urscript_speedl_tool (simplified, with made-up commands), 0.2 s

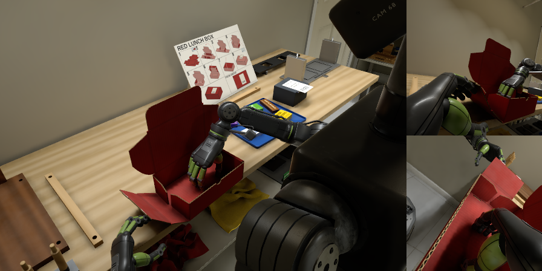R 2 665 695, 0 100 -2, -71 -1 -71, 60, tips 15 9 124, 21 84 126, 4 84 125, -13 84 122, -28 87 109. L -138 620 461, 54 37 76, 53 56 -64, 59, tips 15 -9 124, 21 -83 125, 4 -84 125, -13 -85 122, -28 -87 109. Base. Camera 1482, -1 58 82, 100 3 0

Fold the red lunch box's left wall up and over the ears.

right: speedl(in_tool([0.000, 0.000, 0.000, 0.00, 0.00, 0.00]), a=5)
right: rq_move(90)
right: set_thumb([0.000, 0.000, 0.000])
right: set_index([0.000, 0.000, 0.000])
right: set_middle([0.000, 0.000, 0.000])
right: set_ring([0.000, 0.000, 0.000])
right: set_little([0.000, 0.000, 0.000])
left: speedl(in_tool([0.024, -0.060, 0.022, -0.25, -0.01, 0.65]), a=5)
left: rq_move(96)
left: set_thumb([0.000, 0.000, 0.000])
left: set_index([0.006, -0.003, 0.000])
left: set_middle([0.000, 0.000, 0.000])
left: set_ring([0.000, 0.000, 0.000])
left: set_little([0.000, 0.000, 0.000])
set_base([0.000, 0.000, 0.00])
